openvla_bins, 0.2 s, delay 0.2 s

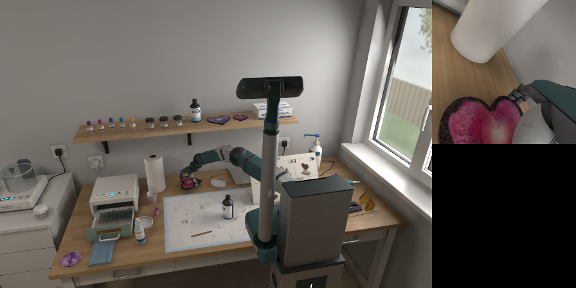R -173 242 1962, 7 86 50, -73 -29 62, 96, tips 15 -23 117, 21 116 118, 4 119 117. Base. Camera 1121, -2 -89 -45

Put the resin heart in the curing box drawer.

129 116 99 128 123 126 255 127 128 128 128 128 128 129 129 128 128 128 128
